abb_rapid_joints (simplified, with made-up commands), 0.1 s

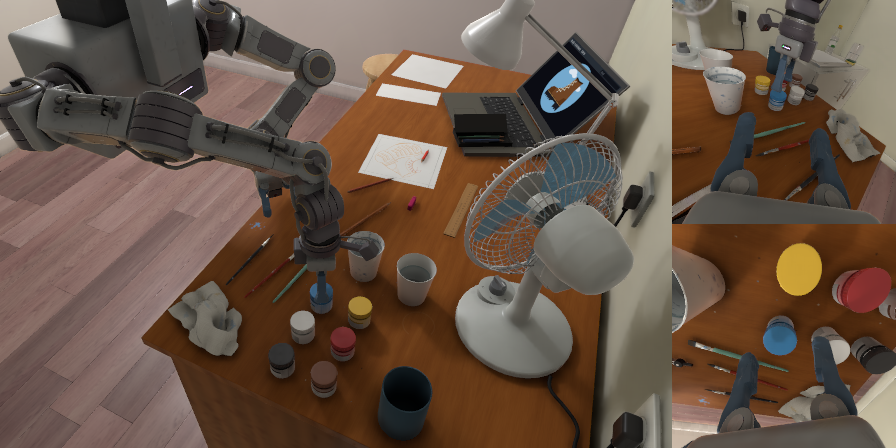R joints 103 0 42 56 55 -37 122, 495 -121 81, 0 0 -100, 50 -87 0, 60. L joints 64 33 50 123 -62 36 40, 348 3 110, 73 -65 -20, -66 -75 0, 60. Torso joints 431. Base. Camera 759 -624 749, -31 66 -68, 90 43 1
T_ROB_R: MoveAbsJ [103.3,0.0,42.3,55.6,54.9,-36.6,122.0], v10, fine, tool0;
T_ROB_R: g_MoveTo 60.0;
T_ROB_L: MoveAbsJ [64.3,32.9,49.5,123.5,-62.1,35.6,40.4], v10, fine, tool0;
T_ROB_L: g_MoveTo 60.0;
Set_torso [430.8];
Set_base [0.0,0.0,0.0];

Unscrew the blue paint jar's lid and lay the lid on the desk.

T_ROB_R: MoveAbsJ [98.9,-1.4,41.9,52.2,53.6,-35.0,124.3], v200, fine, tool0;
T_ROB_L: MoveAbsJ [64.4,32.9,49.5,123.4,-62.0,35.6,40.4], v10, fine, tool0;
Set_base [0.0,0.2,0.0];
